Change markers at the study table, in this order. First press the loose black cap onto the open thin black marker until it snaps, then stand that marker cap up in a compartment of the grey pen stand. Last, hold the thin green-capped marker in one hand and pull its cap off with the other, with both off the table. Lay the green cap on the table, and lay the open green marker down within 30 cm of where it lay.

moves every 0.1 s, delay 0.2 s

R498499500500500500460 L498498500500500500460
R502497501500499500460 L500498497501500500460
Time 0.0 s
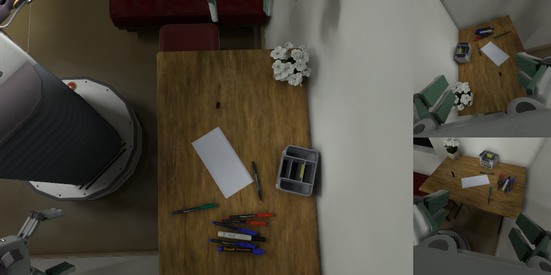C581 R423705226569566528516523404112e326744239 L520695353510568427401503489112e433709422

R508494504499497499460 L502498493503500500460
R519490508499493499460 L506497487505500501460
R529485512499489499469 L510496480507500501461
R537481516498486499500 L513496474509499501500
R541479519498485498500 L514496470510499502500
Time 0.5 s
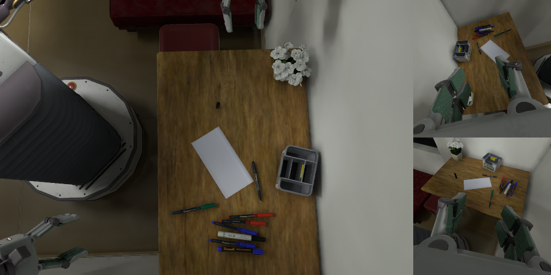C581 R429702229568566532523522405059e331743237 L522695349509572431401503490054e436706423

R543478520498484498500 L514495469510499502500
R543477522498484498500 L515494469509500501500
R543477523498485498500 L515495469509500501500
R543478524499486498500 L514495468508499501500
R540479523500488499500 L513495470507499501500
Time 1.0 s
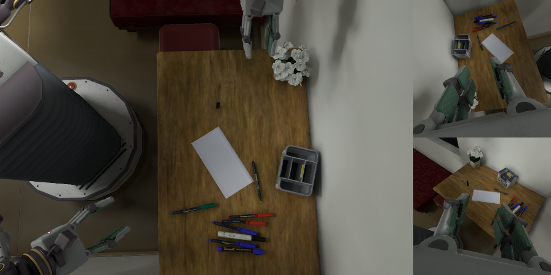C581 R452692239557567548550518415056e354731231 L530694333507583445401501489040e451688422

R536481522500489499500e529467489 L511494473505499500500
R534482522500490499500e525466487 L510494474505499500500
R533483521500491499500e525464490 L510495473505499500500
R534482524501490499500e525462494 L511494472505499501500e518448472
R536482527501491499500e525457494 L511495470505500501500
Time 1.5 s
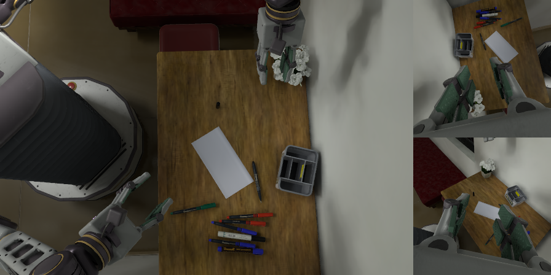C581 R473683251545567559567518428056e372714227 L538693318506590456401500488040e464660416

R536483529502492499500e525455498 L510496468505500501500
R536483530502492500500e524452504 L509494467504499500500
R533485531502493500500e524452510 L508494469504499500500
R530486533502495499500e521454513 L507494470504499500500
R528488535503496498500e518456515 L505494471505499500500
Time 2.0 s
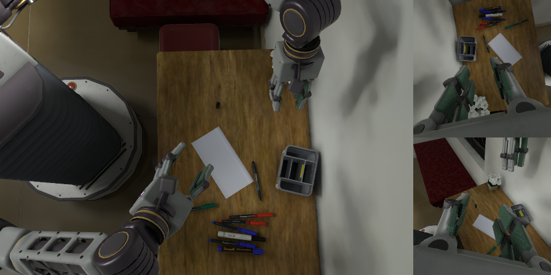C581 R493675266534566567578520441056e385691225 L544691302504594465401499487040e472637399

R527490537504497498500e515457519 L504494470505500500500
R524494540505500497500e513468521 L503494468505500501500
R520498544505502495500e508481518 L501493465506499501500
R511506546506504493500e502502506 L497493465507499500500
R502511543506506491500e496522496 L495492467507499500500
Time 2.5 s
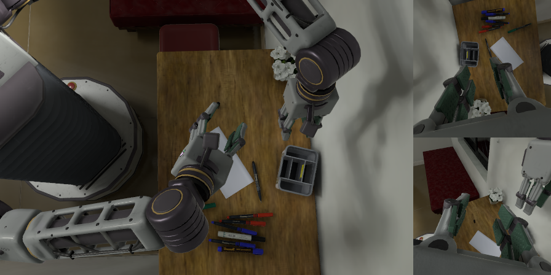C581 R508671286532561573582521447056e394670233 L548689286502597475401499486040e477627378

R492515535505507490500e490535488 L492493472507499501500
R486516528504507489500 L491493476507499501500e502503462
R484518524503507489500 L490493479507499500500
R481520522503507489500 L488494479508499500500
R477521520502507488500 L486493479508499501500e498504463
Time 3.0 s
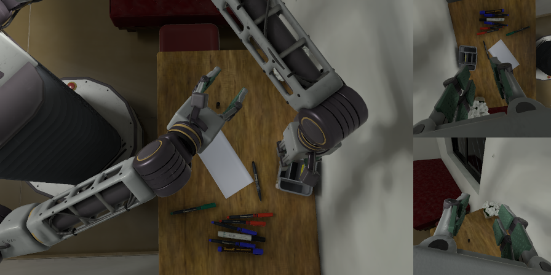C581 R508679305549549572579511439056e391680230 L546686270501599488401499484040e478623356

R479517513501505490500e483533493 L486493484507500501500e501511472
R485511509501503493500 L490495490505500500500e504515482
R492505505 L495497496e503512490
R496501502500500499500 L498498500
L498498501500499500500
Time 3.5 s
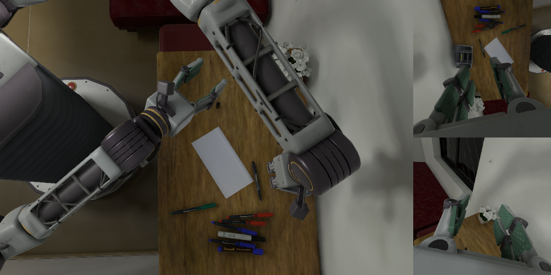C581 R499688312563538568573500432056e382697224 L540684261500600500401500484040e478625343

hold
L498498500500500500500
L498498500
hold
hold
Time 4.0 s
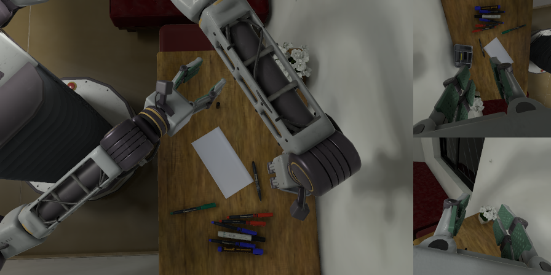C581 R499688313563538568574500432056e381698224 L540684261500600500401500483040e478626342

R498497501 L497498501
L496497501
R497497500
hold
hold
L498498500
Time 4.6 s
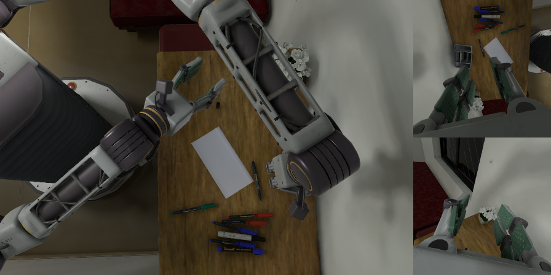C581 R499688313563538568574500432056e381698224 L540684262500600500401500483040e478626343

hold
R498500501 L498500501
R498503501e501505502 L498503501e501509495
R498508500e501510501 L498507500e501514494
R498512499e501514501 L498512500e500518494
R499514499e501517501 L498515500e500520494
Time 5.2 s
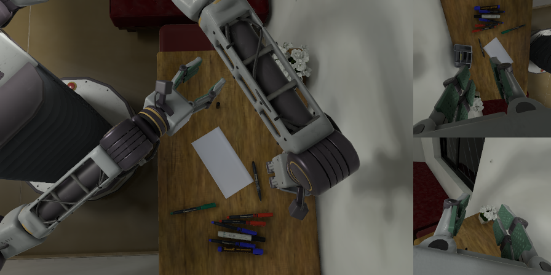C581 R499688313563538568574500432056e381699224 L540685262500600500401500483040e478626343

R499517500e501520502 L498518500e500523494
R498521501e501522502 L498520500e501525495
R498524500e499523501 L498523501e501525495
R498524500e499523501 L498524501e501525495
R498521500e500522502 L497521500e501525495
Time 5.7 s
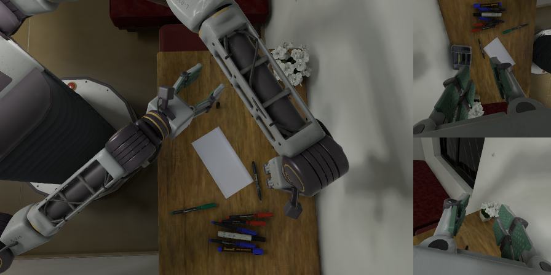C581 R499698313563538568574500432056e381709224 L540694261500600500401500483040e478636343

R498518500e501520502 L497517500e501524495
R498517500e501520501 L498517500e500523495
R498518500e501520501 L498519500e500524494
R498518500e501520501 L498518500e500524494
R499519500e501521501 L498518501e500524495
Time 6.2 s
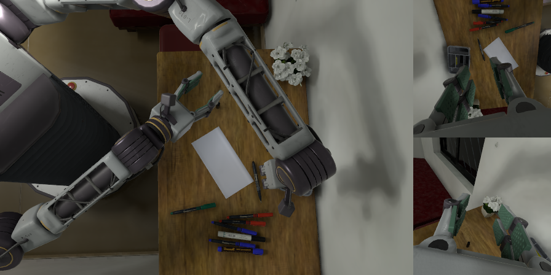C581 R499710313563538568574500432056e381720224 L540707262500600500401500483040e479647343

R499520500e501522502 L498519501e500525495
R498521500e501523502 L498521500e501526495
R498519500e500521501 L498520500e501525494
R498518500e501520501 L498518500e500523494
R498519500e501521501 L498519500e500524495
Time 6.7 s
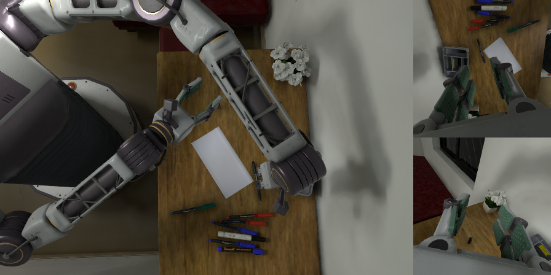C581 R499722313563538568574500432056e381732224 L540718262500600500401500483040e479659343

R498519500e501521501 L498519500e500525495
R499520500e501522501 L499521501e501526495
R499522500e500523502 L499521501e501526495
R498521500e500522502 L498520500e501525495
R498518500e500521501 L498518500e500523495
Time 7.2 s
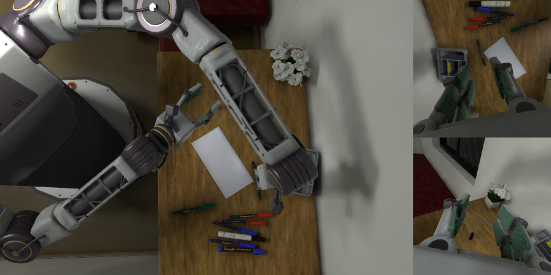C581 R499733313563538568574500432056e381743224 L540729262500600500401500483040e478670343

R498517500e501520501 L498517500e500523495
R498519500e501521501 L498519500e500524495
R499520501e501522501 L498520500e500525495
R499521500e501522501 L498520501e500525495
R499521500e501523501 L499520501e501526496
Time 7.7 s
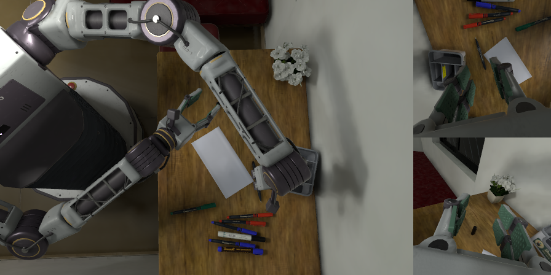C581 R499745313563538568574500432056e381754224 L540741262500600500401500483040e479682343

R498522500e500523501 L498522500e501526496
R498520500e500522501 L498521500e501525495
R498519500e501521501 L498519500e500524495
R499519500e501522501 L499519500e500524495
R499520500e501522502 L499520500e500525495
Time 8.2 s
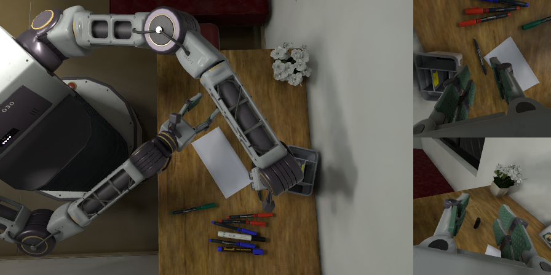C581 R499757313563538568574500432056e381766224 L540753262500600500401500483040e479694343

R499520500e500522501 L499520500e501525496
R498519500e500521501 L498518501e501524496
R498516500e501520501 L498516501e500522496
R499512500e502517501 L498511500e499520495
R499507500e502511501 L498507500e500516495
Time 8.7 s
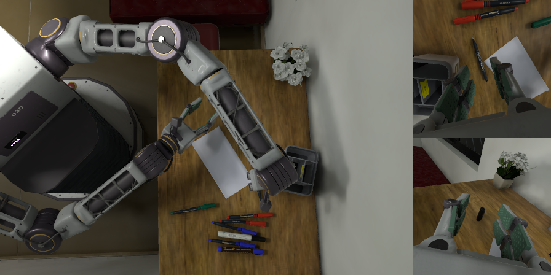C581 R499768313563538568574500432056e381778224 L540764262500600500401500483040e479705343

R499504500 L499504500e500510495
hold
hold
R501502502500501500484 L499503500500500499483
R504507504 L499508500
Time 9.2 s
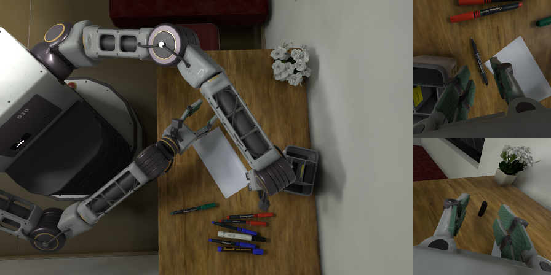C581 R499772313563538568574500432056e381783224 L540769262500600500401500483040e478711342

R508511507 L500515499501500498500
R511514509 L501520498501500497500
R513513512 L501522498500500497500
R514510513 L501522499500500497500
R512505514 L500518500
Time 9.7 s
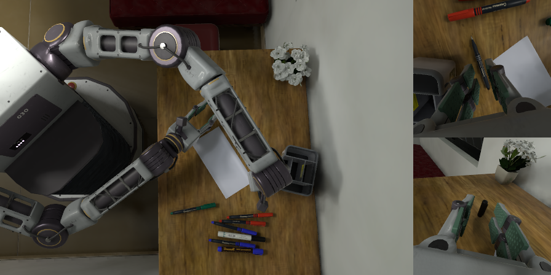C581 R502777316563538568573500432040e383784227 L540775261502600501401503483023e479712342

R510503512 L499514499
R507500509 L498508500
R504499506 L498504500
L499502500
R500499500 L499502500
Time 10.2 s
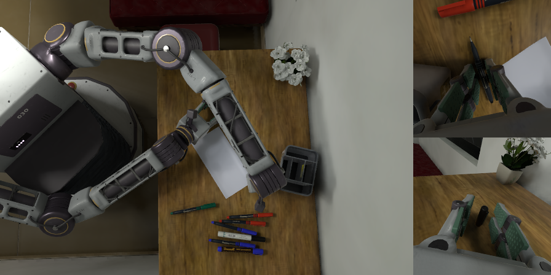C581 R509781322563538568573500432040e387783236 L541784261505600501402505483022e480715342

hold
R499499500
hold
L498501500
hold
L499500500
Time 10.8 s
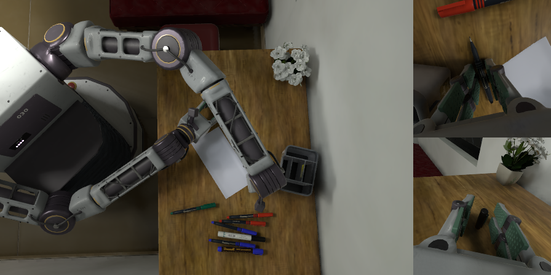C581 R510781323563538568573500432040e387782237 L541784261505600501402505483022e480715342

L499499500
hold
hold
R499498501 L499500500500500501500
L499501500499500502500
L499501500499500502500
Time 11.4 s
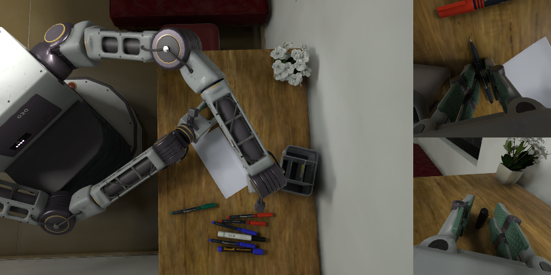C581 R510781323563538568573500432040e387782237 L541784261505600501402505483022e480715342

hold
hold
hold
R499499500500500500470 L498500501500500499486
hold
R499498500
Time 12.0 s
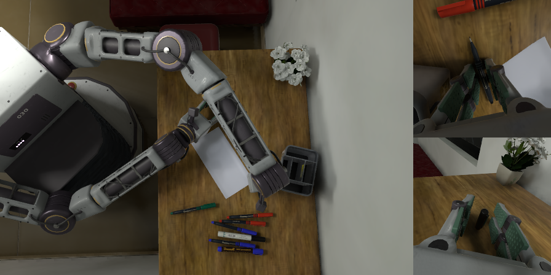C581 R510781323563538568573500432040e387782237 L541784261502600500401502483022e480716342

L499500500500500500500
hold
hold
R499498500500500500497 L499499500
R499494500 L499496500
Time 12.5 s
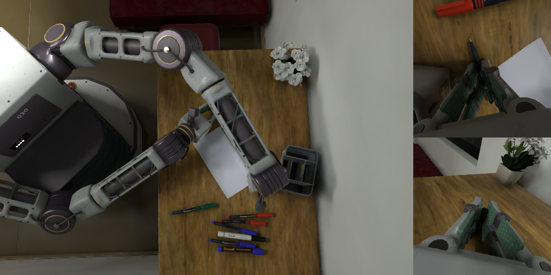C581 R510781323563538568573500432012e387782237 L541784261502600500401502483010e480716342

R499489500e502494499 L499491500
R498483500500500499500e504490498 L498482501
R498478499498500498500 L497477501500502499500
R497479498495499495500 L497476502499505499500
R497484497492499493500 L496480504498509499500
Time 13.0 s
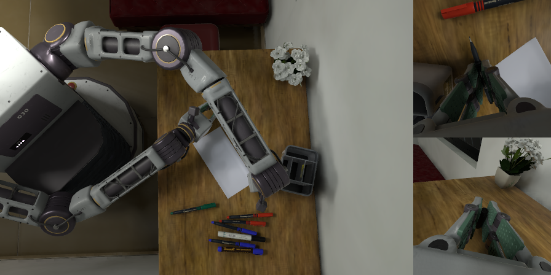C581 R510776323563538568573500432012e388780236 L541780261503600500401503483010e480714342

R498491494489499491500 L495484506497513498500
R498495494487499489500 L494488507496516497500
R498497493485499488500 L493490508495518496500
R497498493484499488500 L493491508495518496500
R497498493484499489500e500488490 L493490508496518496500
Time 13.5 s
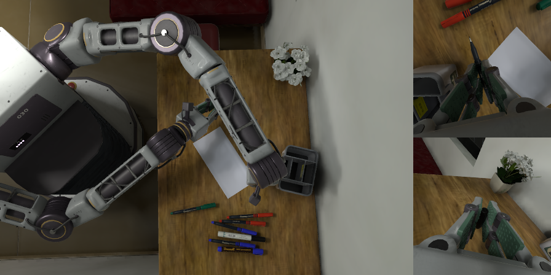C581 R510771320568540562572476435012e389775233 L539772263506600494400506505010e479711349

R497498494484498489500 L493491508497518496500
R498498493483498490500 L493491508497518495500
R497498493483498490500 L493491508496518495500e501507521
R497498493483498491500 L493490507496518495500e501509521
R497498493483498491500 L493491508497517494500
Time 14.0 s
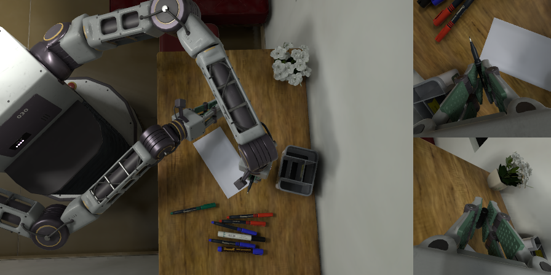C581 R509771317575542551566444450012e388770227 L536768268510598484409516537010e479710363

R498498493483498491500 L493491507497517494500
R497499493483498492500e500487494 L493490507497518493500
R497498493483498492500e501483494 L493490508497518493500
R497497493482498492500 L493491508498517493500
R497498493482498493500 L493491508498517492500
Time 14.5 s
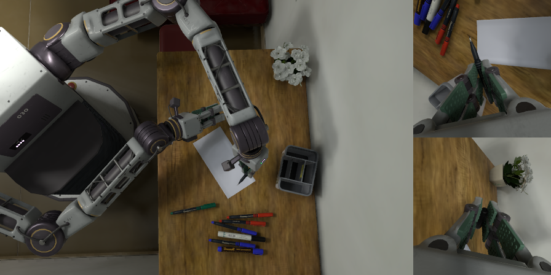C581 R508770313580544540556422474012e388764224 L533764271515595474428529563010e478713375

R497498493482498494500 L492491507498517492500
R498498492481498494500 L493491508498517492500
R498498493481498494500e501481498 L493490507498516491500
R497498493481498494500 L493491508498516491500
R497498493481497495500 L493491508498516491500
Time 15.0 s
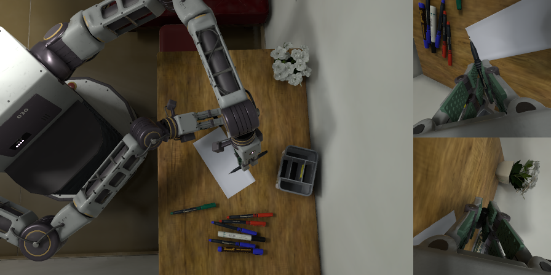C581 R508770309584546528546411505012e388756221 L530760276519592464456540580010e476717386

R498498493482497496500 L493490508498516490500
R497499493482498496500 L493491507499516490500
R497498493481498497500e502480504 L493491507499516490500
R497497493480498497500e502478505 L493490508499516489500
R497498493481498497500e502482505 L493491508499515489500
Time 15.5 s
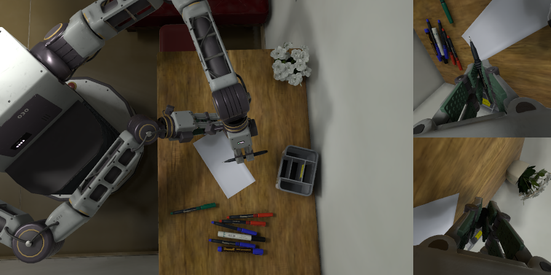C581 R507770305587546516538415537012e389747220 L527756279523586455489548587010e474722396

R497498494481497498500e502483506 L493491507499515489500
R498498493481498499500e501482506 L493490507500515488500
R498499492481498499500e501482507 L493491508500514488500
R497497493481498499500 L493490508499514488500
R496499493480497499500 L493492508500514488500
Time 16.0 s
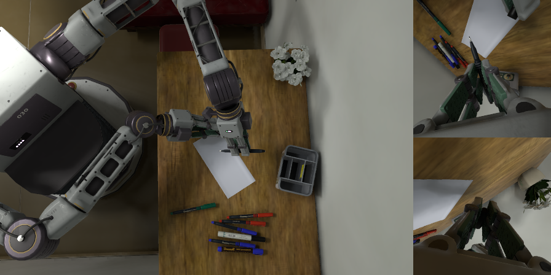C581 R506770301589546504532433566012e389736223 L524752284527580447524548584010e471728404

R497497493480497500500 L493490508500514487500
R498498492481498501500 L493491507500514487500
R498497493483499501500e501484511 L493492507500512488500
R497499494485499501500e501486510 L494492506500511489500
R497498496488499501500 L495493504500508491500
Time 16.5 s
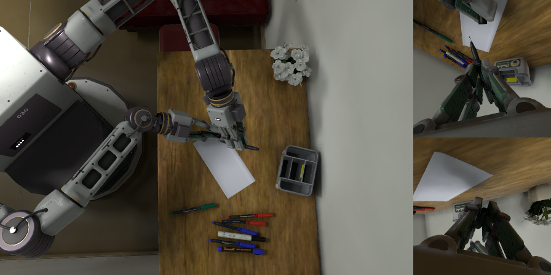C581 R505770297589545492528460587012e389727226 L521748288530573439555539574010e467736411

R498498497492499500500 L497495503500505495500
L497497501500503498500
R499498499499500500500 L498498500500501499500
hold
hold
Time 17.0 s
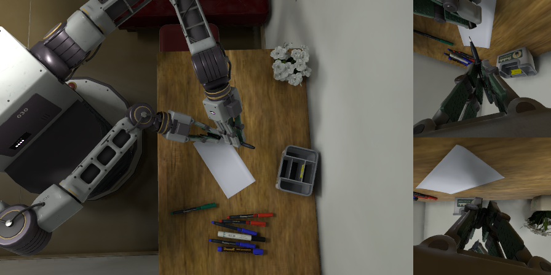C581 R505769296589544486527475593012e389722229 L519746289531570435567533567010e465739414

hold
hold
L499498500
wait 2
R497497501500500500494 L499499500500500500495
R496495502500500500494 L499499500500500500495
R494492503500500500494 L499498500500500500495
R493490503
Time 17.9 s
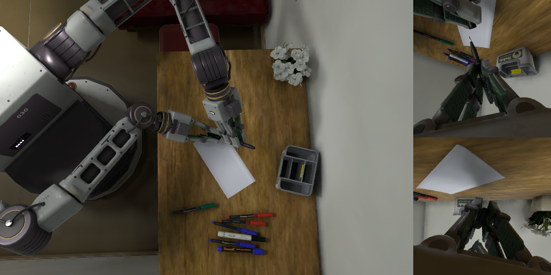C581 R505769296589544486527475593012e389722229 L519746289531570436566533567010e465739414

R494489503499499500500
R497490502
R500492500
R503492498
R505491497e500497503
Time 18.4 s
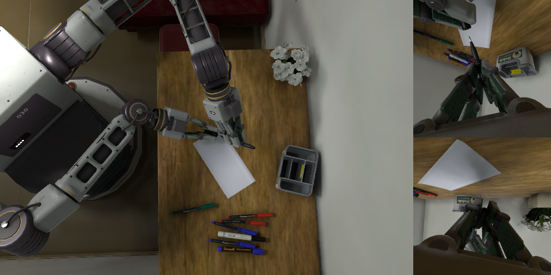C581 R503765297589544486527476593011e388720229 L520746289531570436566533567010e465739414

R507490496
R508490495 L498498500
R508490495
R508489495
R508489495500500499500
